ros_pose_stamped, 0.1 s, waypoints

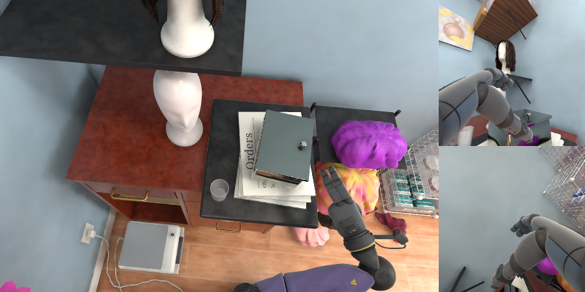R 494 -166 1123, 71 71 1, 70 -70 -11, 83, tips 17 -11 104, 26 92 107, 7 92 107. L 510 22 979, 93 11 -36, -20 -67 -72, 83, tips 17 11 104, 26 -92 107, 7 -92 107. Camera 273 307 1601, 45 1 -89, 9 -100 3
right_pose: {position: {x: 0.4935, y: -0.1656, z: 1.1227}, orientation: {x: -0.663, y: -0.233, z: -0.642, w: 0.306}}
right_gripper: {position: 0.0826}
right_thumb: {thumb_x: 0.0167, thumb_y: -0.0108, thumb_z: 0.1042}
right_index: {index_x: 0.0263, index_y: 0.0918, index_z: 0.1066}
right_middle: {middle_x: 0.0072, middle_y: 0.0918, middle_z: 0.1066}
left_pose: {position: {x: 0.5096, y: 0.0223, z: 0.9794}, orientation: {x: -0.765, y: 0.307, z: -0.497, w: 0.269}}
left_gripper: {position: 0.0826}
left_thumb: {thumb_x: 0.0166, thumb_y: 0.0110, thumb_z: 0.1041}
left_index: {index_x: 0.0263, index_y: -0.0917, index_z: 0.1067}
left_middle: {middle_x: 0.0072, middle_y: -0.0917, middle_z: 0.1067}

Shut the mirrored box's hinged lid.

finished: true
